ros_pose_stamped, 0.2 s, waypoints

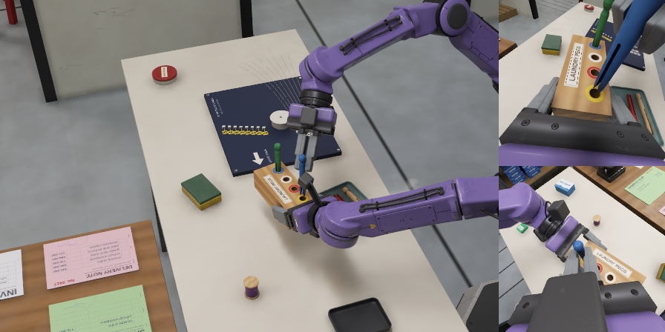R 674 -41 212, 38 63 -67, 85 -52 -1, 11. L 698 -38 104, 21 -86 -47, -97 -23 -1, 74. Camera 1052 1224 1345, -15 -74 -65, -97 24 -5
right_pose: {position: {x: 0.6743, y: -0.0408, z: 0.2121}, orientation: {x: -0.799, y: -0.446, z: -0.351, w: 0.200}}
right_gripper: {position: 0.0115}
left_pose: {position: {x: 0.6979, y: -0.0376, z: 0.1040}, orientation: {x: 0.673, y: -0.533, z: 0.406, w: 0.315}}
left_gripper: {position: 0.0741}

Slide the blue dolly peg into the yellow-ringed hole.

right_pose: {position: {x: 0.6737, y: -0.0397, z: 0.2059}, orientation: {x: -0.800, y: -0.445, z: -0.348, w: 0.201}}
right_gripper: {position: 0.0000}
left_pose: {position: {x: 0.6977, y: -0.0375, z: 0.1051}, orientation: {x: 0.671, y: -0.532, z: 0.408, w: 0.316}}
left_gripper: {position: 0.0639}
